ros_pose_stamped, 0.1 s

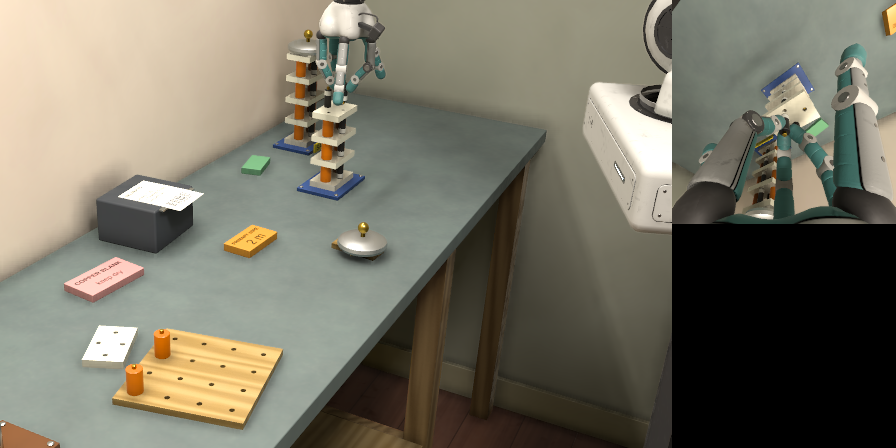R 519 -472 202, 0 1 -100, 94 -35 -1, 6, tips 0 -11 146, 95 -30 143, 7 9 146, -6 9 146, -96 -31 142. Camera 437 1116 673, 5 -90 -43, -100 -8 5
pose: {position: {x: 0.5191, y: -0.4724, z: 0.2018}, orientation: {x: -0.822, y: -0.570, z: 0.000, w: 0.004}}
gripper: {position: 0.0063}
thumb: {thumb_x: 0.0000, thumb_y: -0.0109, thumb_z: 0.1459}
index: {index_x: 0.0948, index_y: -0.0304, index_z: 0.1433}
middle: {middle_x: 0.0071, middle_y: 0.0094, middle_z: 0.1463}
ring: {ring_x: -0.0061, ring_y: 0.0088, ring_z: 0.1464}
little: {little_x: -0.0961, little_y: -0.0312, little_z: 0.1424}

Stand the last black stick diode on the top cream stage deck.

pose: {position: {x: 0.5188, y: -0.4706, z: 0.2015}, orientation: {x: -0.822, y: -0.570, z: 0.000, w: 0.004}}
gripper: {position: 0.0132}
thumb: {thumb_x: 0.0010, thumb_y: 0.0160, thumb_z: 0.1259}
index: {index_x: 0.0996, index_y: -0.0319, index_z: 0.1399}
middle: {middle_x: -0.0069, middle_y: -0.0116, middle_z: 0.1293}
ring: {ring_x: 0.0087, ring_y: -0.0114, ring_z: 0.1284}
little: {little_x: -0.0958, little_y: -0.0311, little_z: 0.1425}
